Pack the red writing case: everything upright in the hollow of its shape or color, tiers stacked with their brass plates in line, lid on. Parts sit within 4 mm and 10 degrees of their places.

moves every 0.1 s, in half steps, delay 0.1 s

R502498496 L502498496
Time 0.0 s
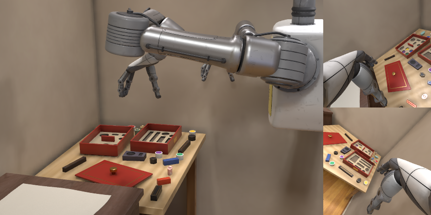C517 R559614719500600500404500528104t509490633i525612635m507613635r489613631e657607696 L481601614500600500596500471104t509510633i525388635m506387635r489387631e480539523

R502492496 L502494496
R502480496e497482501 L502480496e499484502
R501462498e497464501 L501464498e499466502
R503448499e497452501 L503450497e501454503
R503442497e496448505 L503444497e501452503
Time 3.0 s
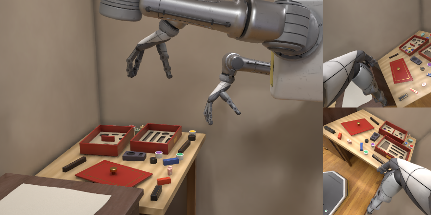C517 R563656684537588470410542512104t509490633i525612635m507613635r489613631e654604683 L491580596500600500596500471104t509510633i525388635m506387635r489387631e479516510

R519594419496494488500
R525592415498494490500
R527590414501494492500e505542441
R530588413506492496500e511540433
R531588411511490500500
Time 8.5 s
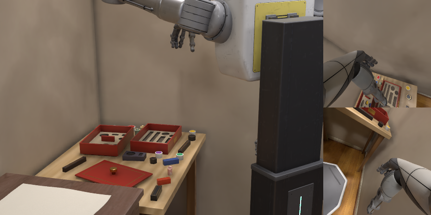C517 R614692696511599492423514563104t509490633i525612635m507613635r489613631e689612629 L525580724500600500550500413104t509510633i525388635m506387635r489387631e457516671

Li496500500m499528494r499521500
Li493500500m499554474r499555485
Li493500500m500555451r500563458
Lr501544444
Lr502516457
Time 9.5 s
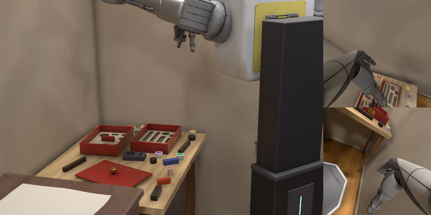C517 R614692696511599492423514563104t509490633i525612635m507613635r489613631e689612629 L525580724500600500550500413074t509510633i517388634m507453581r490457572e457516671

L517514490495498487500
L529526482490496476500e496526500
L542536476484492465500e493542501
L558540470480490455500e491556501
L573540465475486444500e490570498
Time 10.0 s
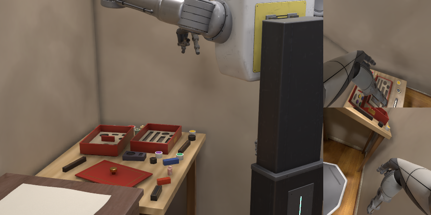C517 R614692696511599492423514563104t509490633i525612635m507613635r489613631e689612629 L533586721519598492552483416074t509510633i517388634m507453581r490457572e456524671

L586536460469480435500e486576492
Re501504503 L595524459462472426500e488590488
L601506466457464417500e489602485
L599488476451456408500e489612474
L590472492443448403500e491624464
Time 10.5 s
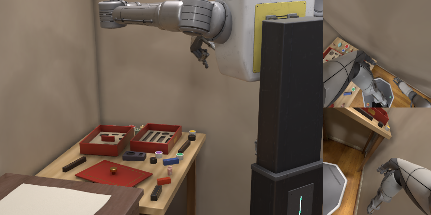C517 R614693696511599492423514563104t509490633i525612635m507613635r489613631e689613629 L562590711581554478537423448074t509510633i517388634m507453581r490457572e454547668

L572452515436440398500e497630455
L549444540429432395500e503638445
L523444553425426395500e510642435
L508448549426426396500e519642423
L492456536428430397500e526638416
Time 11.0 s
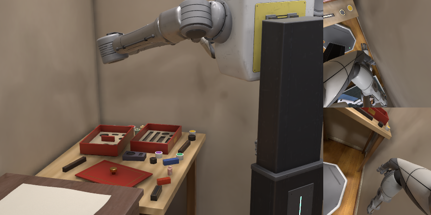C517 R614693696511599492423514563104t509490633i525612635m507613635r489613631e689613629 L574574721594475522473404505074t509510633i517388634m507453581r490457572e455580655

L469464528428432397500e537632407
L439482527423434392500e544628399
L415502523422434390500e554622390
L394530516420436389500e563612385
L383556501423438388500e571602382
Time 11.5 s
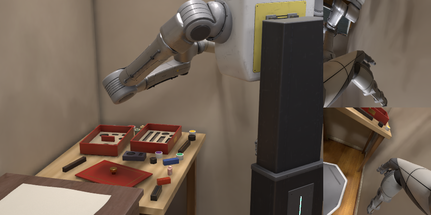C517 R614692695511599492423514563104t509490633i525612635m507613635r489613631e689612629 L554570733512463592401485507074t509510633i517388634m507453581r490457572e465609631

L380582482426438387500e577592378
L383602462429436390500e580578380
L392618442433436394500e584564381
L407628420437434400500e584550386
L423630403443434407500e585538390
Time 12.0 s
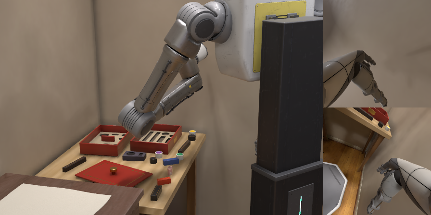C517 R614692695511599492423513563104t509490633i525612635m507613635r489613631e689613629 L525597725462533587431553450074t509510633i517388634m507453581r490457572e483626601

L439624390447434415500e583528398
L456616382450436423500e580520407
L471604377455438431500e576512417
L485590379459442442500e569506427
L494576385462448450500e563500437
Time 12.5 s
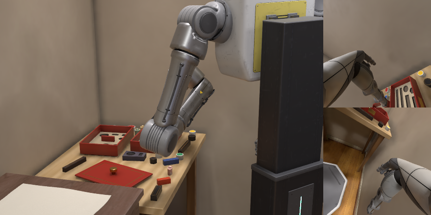C517 R614692695511599492423513563104t509490633i525612635m507613635r489613631e689613629 L513629694472588539510543410074t509510633i517388634m507453581r490457572e501630576

L501562394465452459500e555498447
L504548406470458468500e547496459
L506536422474466474500e540496467
L505524441480474481500e530496476
L503514460486484488500e519498486
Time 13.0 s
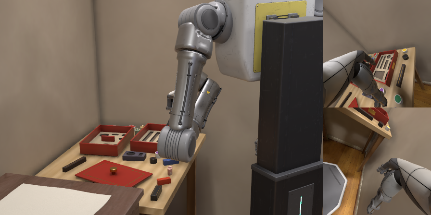C517 R614692695511599492423513563104t509490633i525612635m507613635r489613631e689612629 L514643669495600508551509414074t509510633i517388634m507453581r490457572e512628564

L503508477492492494500e511500494
L501502492496496498500e504502500
hold
hold
hold
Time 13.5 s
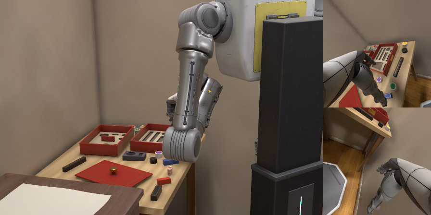C517 R614692695511599492423513563104t509490633i525612635m507613635r489613631e689613629 L515645665498600503556503417074t509510633i517388634m507453581r490457572e513628564

hold
hold
L499500502
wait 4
L501508498t500497501i499505502
L501522498t501494501i500509502
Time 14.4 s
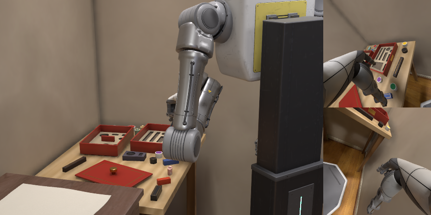C517 R614692695511599492423513563104t509490633i525612635m507613635r489613631e689613629 L515646665498600502556503417073t509510633i516389634m507453581r490457572e514628564

L500552500t502491501i500512501
L500580500t502490500i500512500
L498594499t502491499i500509499e496486468
L499590497503500499500t502491500i500509500e495488476
L499566497t502491500i500509500
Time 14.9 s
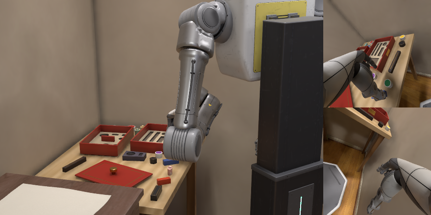C517 R614692695511599492423513563104t509490633i525612635m507613635r489613631e689613629 L515664665498600502556503417049t511495634i516406635m507453581r490457572e513626558

L500538500t502490500i500505500
L500516500t501496500i500505500
Lt501496500i500503500
Lt501497500
hold
hold
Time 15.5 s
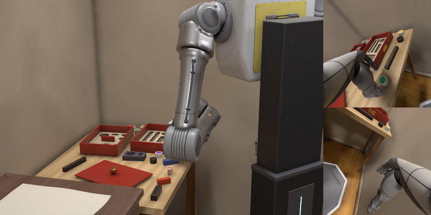C517 R614692695511599492423513563104t509490633i525612635m507613635r489613631e689613629 L515670665498600503556503417035t513484634i516414635m507453581r490457572e514625557

L500500500i500504500m500500499
Lt500494500i501509499m500500497r500499498
Lt500500501i500499500m499500500r499500500
Li500496500
Lr500500501
Lt500499499i499503500
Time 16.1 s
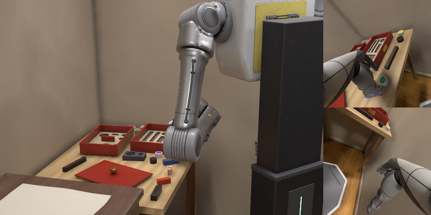C517 R614692695511599492423513563104t509490633i525612635m507613635r489613631e689613629 L515670665498600503556503417034t513484635i517415635m506453580r489457571e514625557

L498506499t501495499i500505500
L497514501t501494500i500505500
L497526501i500505500
L497536501498500499500t501497500i500505500
L498532499t501496500i500505500
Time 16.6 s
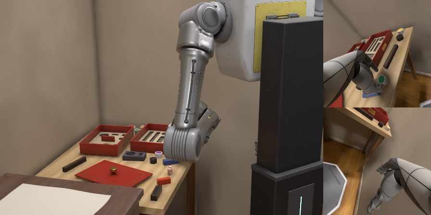C517 R614692695511599492423513563104t509490633i525612635m507613635r489613631e689613629 L515676665499600502556503417024t514477634i517422635m506453580r489456572e514625557

L500520500t501496500i500505500
L500508500t501496500i500505500
Lt501496500i500505500
Lt501496500i500505500
Lt501496500i500505500
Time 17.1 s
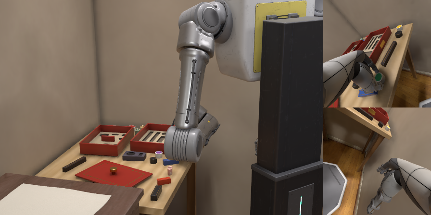C517 R614692695511599492423513563104t509490633i525612635m507613635r489613631e689613629 L515677665499600502556503417016t515472634i517428636m506453580r489456572e514626557

Lt500499499i500502499
Lt500495498i500506498m501500499r500500499
Lt501490498i501510497m501500496r500500497
Lt501488497i501511497
Lt500489498m500500497r500500497
L500492500t500489497m500500497r500500497
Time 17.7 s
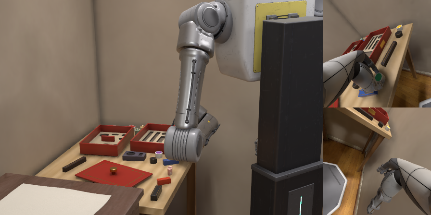C517 R614692695511599492423513563104t509490633i525612635m507613635r489613631e689613629 L515678665499600502556503417014t515471634i517430635m507453577r489456569e514626557

L500478500t500489498m500500497r500500497
L498452499t500489498m500500497r500500497e490498502
L494430500t500489498m500500497r500500497e484500506
L476424505t500489497m500500497r500499497e474502515
L454434511496500498500t500489497m500500497r500499497e461504525
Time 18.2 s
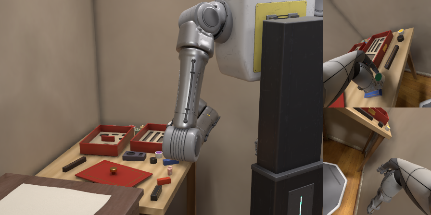C517 R614692695511599492423513563104t509490633i525612635m507613635r489613631e689613629 L514667665499600503556503417014t515471634i516430635m507452572r489456564e511625558

L424456521494500498500t500489497m500500497e439498531
L400480526494500498500t500489497m500499497r500499498e422492532
L384494528494500498500t500489497e411484532
L377498529493500497500t500489497r499499499
L375498530493500497500t500490497r499499499
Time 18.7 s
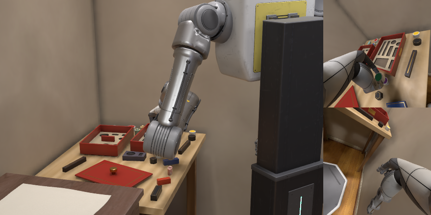C517 R614692695511599492423513563104t509490633i525612635m507613635r489613631e689613629 L491659671501600498556498417014t515471634i516430635m507451568r489454561e492623566

L375498530493500497500t500490497
L377498529495500496500t500489498
L377496529495500496500t500489498
L385496526494498498500t500489498
L397498524496498498500t500489497e440466534
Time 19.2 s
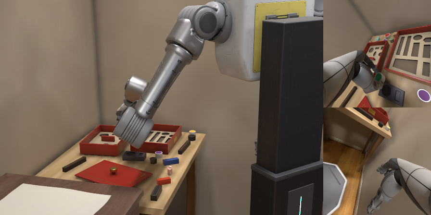C517 R614692695511599492423513563104t509490633i525612635m507613635r489613631e689613629 L459659679506599492555490417014t515471634i516430635m507451568r488454560e472615576

L425504519498500499500t500489497e460476524
L452508511498500499500t500489497
L479512504t499490497
L494512500t499490497
L503508499t499489498
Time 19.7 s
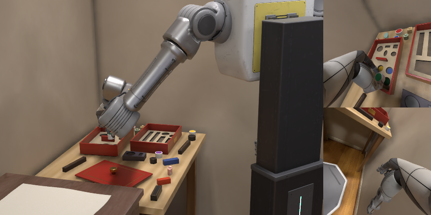C517 R614692695511599492423514563104t509490633i525612635m507613635r489613631e689613629 L444662683507599489556487418014t515471634i516430635m507451568r488454560e466611580

Lt499489498
Lt499489498
Lt499489497
Lt499489497
Lt499489497
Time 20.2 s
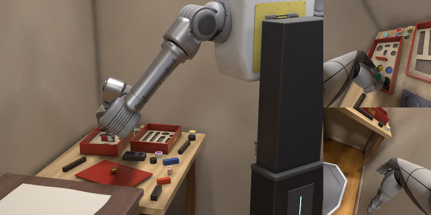C517 R614692695511599492423514563104t509490633i525612635m507613635r489613631e689613629 L444662683507599489556487418014t515471634i516430635m507451568r488454560e467612580

Lt499490497i502511497
Lt499490497
Lt499489497
Lt498489498
Lt498489498
Lt498489498
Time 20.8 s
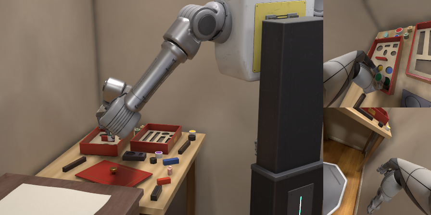C517 R614692695511599492423514563104t509490633i525612635m507613635r489613631e689613629 L444662683507599489556487418014t515471634i517430635m507451568r488454560e467612580

Lt498489497
L503498499t498489497
Lt498489497
Lt498489497
Lt498489497
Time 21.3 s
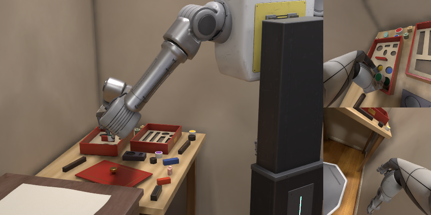C517 R614692695511599492423514563104t509490633i525612635m507613635r489613631e689613629 L444663683507599489556487418014t515471634i517430635m507451568r488454560e467612580

Lt498489497
L503498497t498489497
L503502497t498489497
L503510497t498489497
L503522497t498489497
L504532495499500502500t498489497
L503538497t498489497
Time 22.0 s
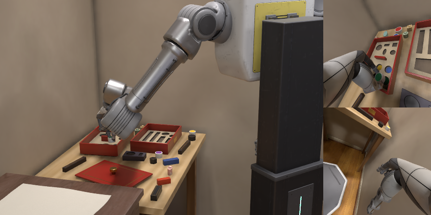C517 R614692695511599492423514563104t509490633i525612635m507613635r489613631e689613629 L445666682507599489556487418014t515471634i517430635m507451568r488454560e468613580

L503536499t498489497
L503528499502500501500t498489497
L503516499t498489497
L503508499t498489498
Lt498490498
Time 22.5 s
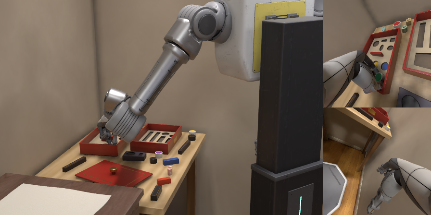C517 R614692695511599492423514563104t509490633i525612635m507613635r489613631e689613629 L445673682506599490556488418014t515471634i517430635m507451568r488454560e471615580

Lt498489497
Lt498489497
Lt498489497
Lt498489497
L501498498t499495499i501505499
Lt500501500i500501500
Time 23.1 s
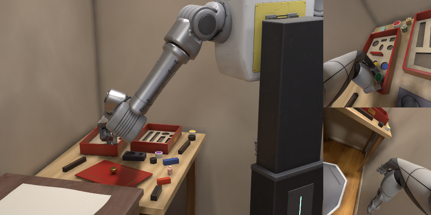C517 R614692695511599492423514563104t509490633i525612635m507613635r489613631e689613629 L445674682506599490556488418014t515471634i517430635m507451568r488454560e471615580

L501500498i500499500
Lt500501500
Lt500501500i500499500
Lt500502500i500499500
L503498499t499503500i500498500
L503496499
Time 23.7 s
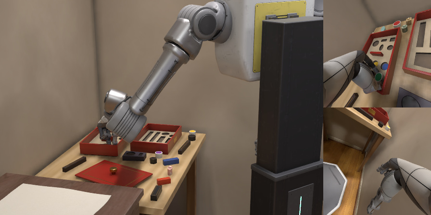C517 R614692695511599492423514563104t509490633i525612635m507613635r489613631e689613629 L445674682506599489556488418016t515472634i517427635m507451568r488454560e471615580

L501488498t499504500i500498500
L502478496i500499500
L502462496i500501500
L503444497i500501500
L510442491500496500500
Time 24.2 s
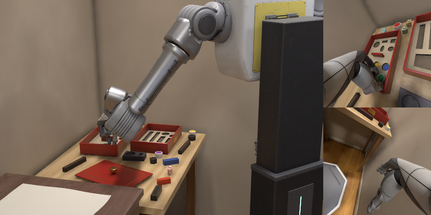C517 R614692695511599492423514563104t509490633i525612635m507613635r489613631e689613629 L445668682506599490556488418020t514475634i517426635m507451568r488454560e469613579

L524462478502490501500t500499500i500499500m500501505r500502504
L550484458503482503500i499498500m500502508r501503507
L575494438505474504500m500502508r501502508
L593498422505466504500m499500506r501501506e593532433
L603500413505462504500r500500504e612532429
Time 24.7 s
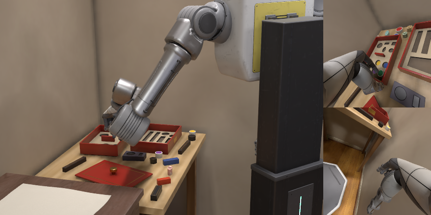C517 R614692695511599492423514563104t509490633i525612635m507613635r489613631e689613629 L456662672505600494568492427020t514475634i516424635m507454576r489456567e481618567

L609502411504460506500m500500502r500500503e626530431
L609502409504460506500m500500502e639522432
L609502409503460508500m500500502e644510434
L609502409503460508500e649496438
L606504412501460507500e647484442
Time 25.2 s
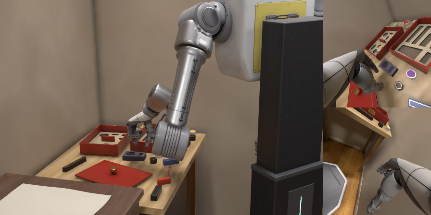C517 R614692695511599492423514563104t509490633i525612635m507613635r489613631e689613629 L483662649501600500589499455020t514475634i516424635m507454579r489456571e517622549

L601506419501462507500e641470448
L585514431500468504500e617466458
L563530448500478504500e582470469
L538536470499486502500e546482482
L517530485
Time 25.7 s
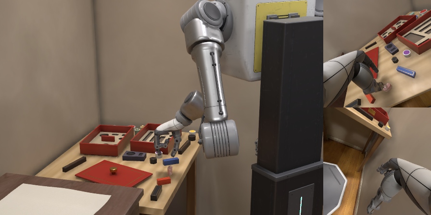C517 R614692695511599492423513563104t509490633i525612635m507613635r489613631e689613629 L503666631495600501598505481020t514475634i516424635m507454580r489456571e542614539

L503518497
hold
hold
L500500500
hold
hold
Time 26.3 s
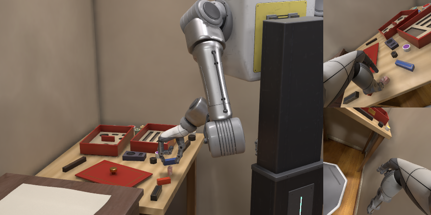C517 R614692695511599492423513563104t509490633i525612635m507613635r489613631e689613629 L505669631496600501598504482020t514475634i516424635m507454580r489456571e543614539

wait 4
L497502503
hold
hold
hold
L497506501t500498500i500503500
L497514501t500496501i500505500
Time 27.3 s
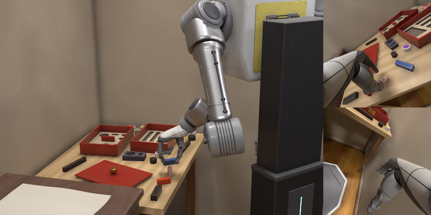C517 R614692695511599492423513563104t509490633i525612635m507613635r489613631e689613629 L504669631496600501598504482019t515474634i516424635m507454580r489456571e542614539

L497528503i500505500
L497538503t500496500i500505500
L497534501t501495500i500505500
L497520501t501495500i500505500
L499508502t501496500i501505500
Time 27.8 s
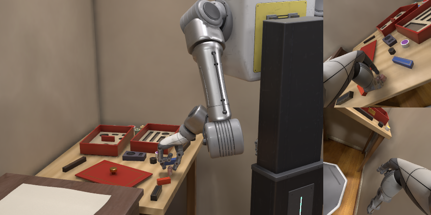C517 R614692695511599492423513563104t509490633i525612635m507613635r489613631e689613629 L504677631496600501598504482009t516468634i516432636m507453580r489456571e542615540

L500502500t501495500i501506500
Lt501495500i501506500
Lt500498499i500503499
Lt501494498i501506498m500500499r500500499
Lt501489496i501510496m500500496r500500497
